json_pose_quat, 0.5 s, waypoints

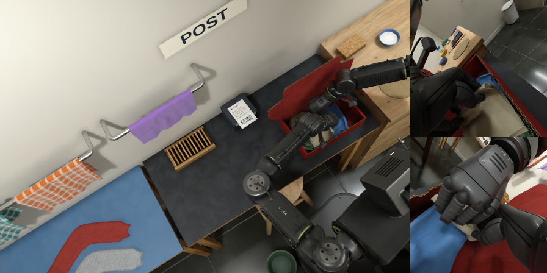R 457 -199 77, 9 1 -100, 24 97 3, 0, tips 14 35 103, 14 48 105, 3 46 104, -11 41 102, -23 42 92. L 385 -183 78, 7 -2 -100, 22 97 -1, 0, tips 14 -36 103, 17 -49 106, 3 -47 105, -11 -43 103, -23 -44 92. Base. Camera 138 340 1502, 38 -10 -92, -67 -72 -19
{"right": {"position": [0.457, -0.199, 0.077], "rotation": [0.046, 0.122, 0.991, 0.008], "gripper": 0.000, "thumb": [0.014, 0.035, 0.103], "index": [0.014, 0.048, 0.105], "middle": [0.003, 0.046, 0.104], "ring": [-0.011, 0.041, 0.102], "little": [-0.023, 0.042, 0.092]}, "left": {"position": [0.385, -0.183, 0.078], "rotation": [0.038, 0.112, 0.993, -0.007], "gripper": 0.000, "thumb": [0.014, -0.036, 0.103], "index": [0.017, -0.049, 0.106], "middle": [0.003, -0.047, 0.105], "ring": [-0.011, -0.043, 0.103], "little": [-0.023, -0.044, 0.092]}, "base": [0.000, 0.000, 0.000]}

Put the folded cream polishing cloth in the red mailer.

{"right": {"position": [0.448, -0.246, 0.060], "rotation": [0.046, 0.122, 0.991, 0.007], "thumb": [0.016, 0.056, 0.092], "index": [0.016, 0.032, 0.099], "middle": [0.003, 0.040, 0.101], "ring": [-0.011, 0.042, 0.102]}, "left": {"position": [0.375, -0.229, 0.060], "rotation": [0.039, 0.111, 0.993, -0.009], "thumb": [0.015, -0.058, 0.092], "index": [0.017, -0.034, 0.099], "middle": [0.004, -0.039, 0.101], "ring": [-0.010, -0.041, 0.102]}}
